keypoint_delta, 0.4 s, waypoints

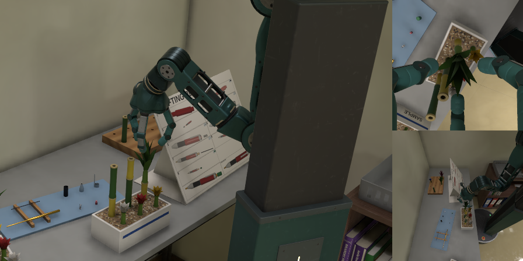R -51 750 1477, 0 100 0, 73 0 -69, 54, tips 0 -35 152, 31 18 152, -30 18 153. Base. Camera 988, 4 43 90, 100 -10 0

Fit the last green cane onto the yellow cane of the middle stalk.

R451471558532503483499495501t500509500i492495500m508495500 B500500500
